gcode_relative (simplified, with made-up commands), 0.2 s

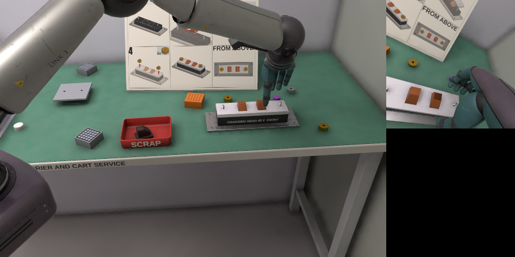R 673 -300 95, 0 6 -100, 97 26 2, 62, tips 15 8 124, 21 85 126, 4 85 125, -13 85 122, -28 89 109. Base. Camera -109 -539 572, 69 42 -59, 49 -87 -4

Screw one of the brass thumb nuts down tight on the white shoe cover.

G91 G1 X11.1 Y-48.6 Z-0.3 A1.1 B0.3 C-20.1 S61.6
